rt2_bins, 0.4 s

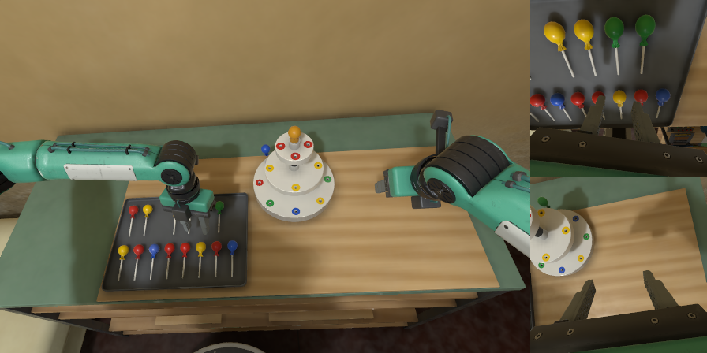R 612 -277 243, 41 15 -90, 33 -94 0, 70. L 468 146 87, -23 -5 -97, 10 -99 3, 38. Base. Camera 246 -153 763, 51 22 -83, 31 -95 -7

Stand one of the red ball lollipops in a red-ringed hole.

0 128 128 128 128 128 128 92 87 136 127 127 175 159 166 128 128 128
